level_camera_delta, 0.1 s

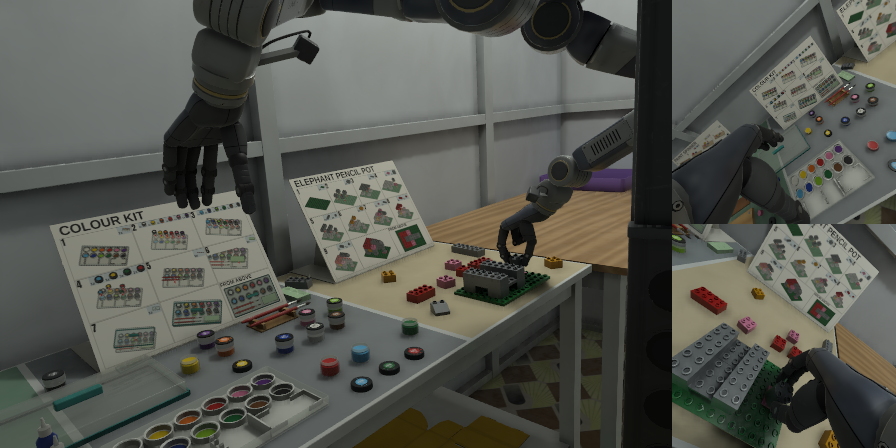R 394 368 1157, -3 100 -4, -65 1 76, 24, tips 15 27 124, 24 66 125, 5 66 124, -10 43 56, -22 41 51. L -149 92 629, 0 100 0, 66 0 -75, 96, tips 15 12 123, 21 -106 124, 4 -106 125, -13 -107 122, -28 -104 102. Base. Camera 422, -2 21 98, 100 9 0

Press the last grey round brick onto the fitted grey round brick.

R500503501500500500485t502524492i499489497m500489496r500500500l500500500 L500500500t500500500 B500500500
